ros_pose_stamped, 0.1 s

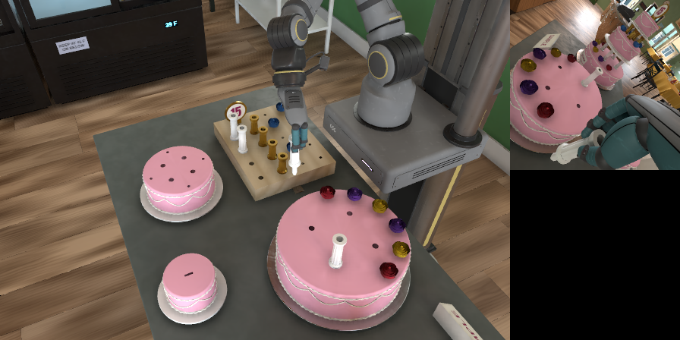R 380 112 974, 0 0 -100, 36 93 0, 9, tips 13 28 104, 20 47 105, 6 52 105. Base. Camera 733 697 1571, -29 -65 -70, -91 42 -2
pose: {position: {x: 0.3803, y: 0.1117, z: 0.9739}, orientation: {x: 0.181, y: 0.984, z: -0.002, w: 0.000}}
gripper: {position: 0.0092}
thumb: {thumb_x: 0.0129, thumb_y: 0.0278, thumb_z: 0.1041}
index: {index_x: 0.0204, index_y: 0.0472, index_z: 0.1049}
middle: {middle_x: 0.0056, middle_y: 0.0520, middle_z: 0.1047}
base: {forward: 0.0000, left: 0.0000, turn_left: 0.000}

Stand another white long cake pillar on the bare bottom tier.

pose: {position: {x: 0.3651, y: 0.1703, z: 0.9847}, orientation: {x: 0.133, y: 0.991, z: 0.002, w: 0.000}}
gripper: {position: 0.0000}
thumb: {thumb_x: 0.0139, thumb_y: 0.0404, thumb_z: 0.1001}
index: {index_x: 0.0191, index_y: 0.0414, index_z: 0.1028}
middle: {middle_x: 0.0051, middle_y: 0.0463, middle_z: 0.1024}
